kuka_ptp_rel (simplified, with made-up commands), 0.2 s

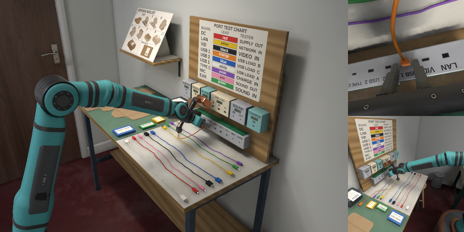R joints 2 15 101 -20 9 21, 955 -50 88, 82 -9 -57, 10 99 0, 28. Base. Camera -30 -951 781, 58 68 -44, 76 -65 -1

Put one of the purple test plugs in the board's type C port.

PTP_REL {A1 0.02, A2 -1.54, A3 1.22, A4 4.48, A5 0.08, A6 -4.90}
